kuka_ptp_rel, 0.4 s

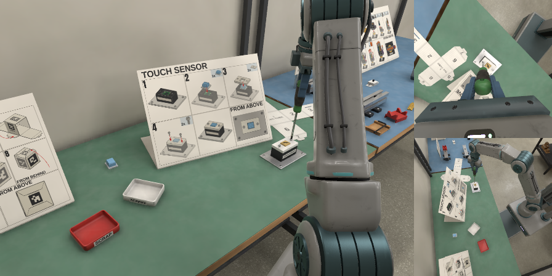R joints 51 35 -16 74 11 72 80, 351 -515 227, 2 1 -100, -53 85 -1, 31. Torso joints 460. Base. Camera 29 373 636, 50 -67 -54, -79 -61 2

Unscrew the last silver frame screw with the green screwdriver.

PTP_REL {A1 3.12, A2 0.10, A3 5.01, A4 -0.28, A5 -2.90, A6 -0.05, A7 -22.40}
GRIP(25.9)
